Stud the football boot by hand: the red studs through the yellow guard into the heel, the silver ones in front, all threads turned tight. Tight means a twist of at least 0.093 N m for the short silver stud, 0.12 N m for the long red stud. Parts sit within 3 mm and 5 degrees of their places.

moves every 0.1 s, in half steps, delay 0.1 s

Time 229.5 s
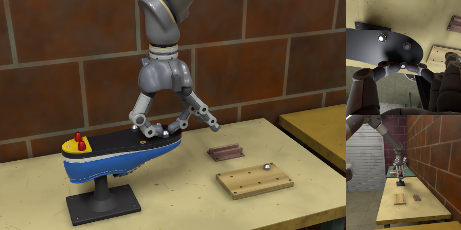C524 R495614477500600500583500555014t500481658i530613667m500517660r470616665e550482424

R500498500500392500500r500505496
R500498500500392500500i500504496r500505496
R500500500500400500500r500508493
R500500500498440501500i500502499r500505496
Rr500503497
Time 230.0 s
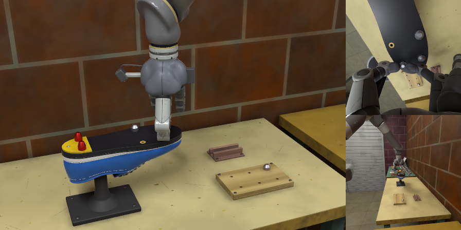C524 R495614477500600501496499600014t500480658i530623658m500517660r470622660e556479433

R500500500500498500500
hold
R500500500500502500500t500504500m500496500
R502500499500510500500t500505500m500495500
R502500499500524500500t500505500m500495500
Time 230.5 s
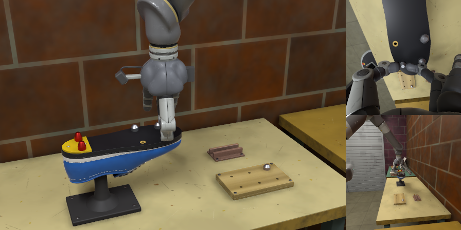C524 R495614477500600500488500599013t500481658i530625657m500517660r470625657e556479435

R501500502500558500500t500500499m500499499
R501502502500592500500t500502498i500498502m500494497r500498502
R502502499500606500500t500505496i500493506m500490494r500493506
R502500499500608500500t500507495m500488493
R502500499500608500500t500507496i500492506r500492506
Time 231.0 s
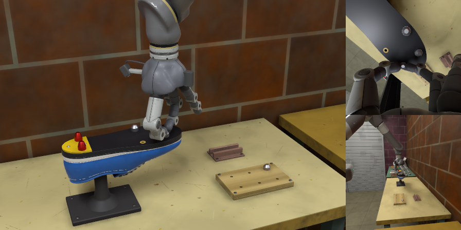C524 R495614477500600500540500592010t500482658i530624658m500515660r470624658e553480429

R502500499500608500500t500508496i500492506r500492506
R502500499500608500500i500492506r500492506
R502500499499608498500i500492505r500492505
R500500500499606498500i500492505r500492505
R499500498500598500500i500492505r500492505
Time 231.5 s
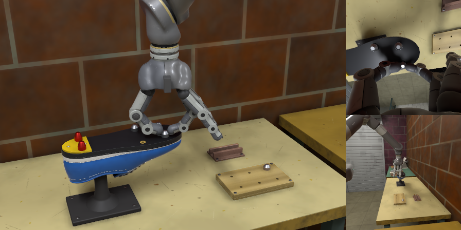C524 R495614477500600500599500511009t500482658i530612667m500515660r470612667e547484418

R500500500500562500500i500492505r500492505
Ri500492504r500492505
R500500500
hold
Rt500506497i500498501m500491495r500499500
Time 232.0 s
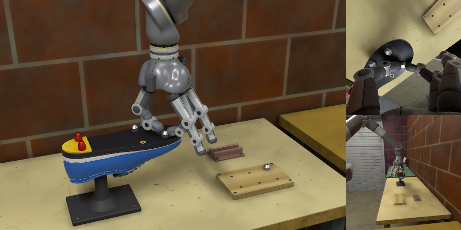C524 R495614477500600500589500454009t500482658i530598675m500515660r470599675e544487413

R500500500500492500500t500502499i500501500m500497499r500501499
R500500500500476500500t500499500m500501500r500502499
R502500499500442500500t500498500m500502500
R501500502500408500500t500497500m500503500
R501500502500394500500
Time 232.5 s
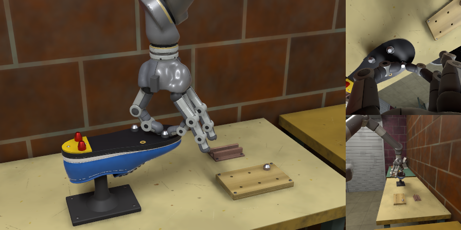C524 R495614477500600500597500476011t500482658i530599675m500515660r470600674e546485416

R501498502500392500500t500499500i500511494r500510494
R500500500500392500500i500516490r500514491
R500500500500392500500i500515490r500519487
R500500500500392500500t500501500i500512491
R500498500498394501500i500511491r500511491
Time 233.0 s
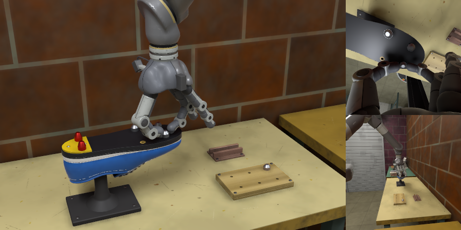C524 R495614477500600500570499571015t500480658i530612667m500518661r470613666e551481426

R500498500498392501500i500509493
R499500503500400500500
R500500500500440500500r500502498
R499500498500480500500
hold
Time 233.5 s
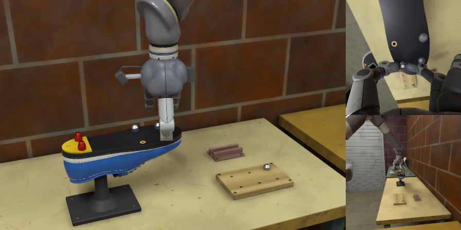C524 R495614477500600500489500599014t500481658i530625657m500518661r470624658e556480434

hold
R501500502500510500500t500505500m500494500
R501500502500524500500
R502500499498558501500t500505500
R500500500500592500500t500500499m500498499
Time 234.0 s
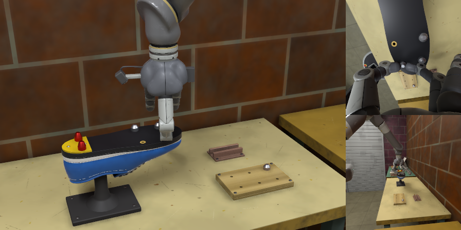C524 R495614477500600500493500600010t500482658i530624657m500515661r470624657e556480433

R500502500500606500500t500503497i500499501m500494496r500498502
R502502499500608500500t500506495i500495504m500489493r500493506
R502500499500608500500t500507495i500491508m500487492
R502500499500608500500r500492506
R500500500500608500500t500508496i500492506m500487493r500492506
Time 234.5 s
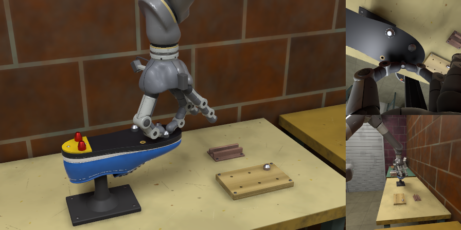C524 R495614477500600500580500560009t500482658i530620661m500515661r470619661e551482425

R500500500500608500500i500492506r500492506
R499500498499606498500i500492505r500492505e480516465
R500500500499598498500i500492505r500492505
R500500500500562500500r500492505
Ri500494504r500492505
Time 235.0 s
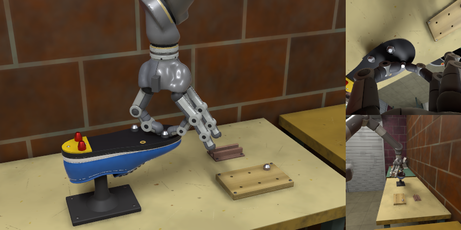C524 R495614477500600499596500471009t500482659i530609669m500515661r470609669e545486415

Ri500494503r500492504
hold
Rt500506497i500499500m500490495r500498501
R500500500500492500500t500502499i500503499m500496498r500502499
R500500500500476500500t500499500m500501500r500504498
